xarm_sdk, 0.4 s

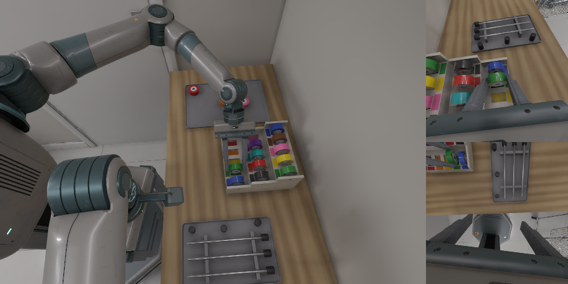R 442 -5 1061, 0 0 -100, 0 -100 0, 128. L 626 216 877, 11 -63 -77, -98 -18 0, 49. Base. Camera 600 -58 1556, -8 47 -88, 99 11 -3
right.set_servo_cartesian([442.3, -4.8, 1061.0, 179.9, 0.1, 0.0])
right.set_gripper_position(850)
left.set_servo_cartesian([626.2, 216.5, 876.6, 179.8, -39.9, -79.5])
left.set_gripper_position(325)
base.move(0.0, 0.0, 0.0)

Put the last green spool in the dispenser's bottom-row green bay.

right.set_servo_cartesian([442.3, -4.6, 1061.0, 179.9, 0.1, 0.0])
left.set_servo_cartesian([627.4, 217.0, 865.8, 180.3, -40.1, -79.8])
left.set_gripper_position(294)
